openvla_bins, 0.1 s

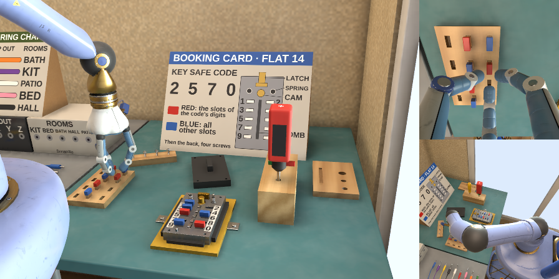R -224 64 916, 5 93 36, 73 22 -65, 18, tips 0 -17 147, 15 9 147, -15 9 146. Base. Camera 1197, -4 -93 -36

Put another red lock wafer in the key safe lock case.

128 130 129 128 128 128 33 128 128 128 128 128 128 128 128 128 128 128 128
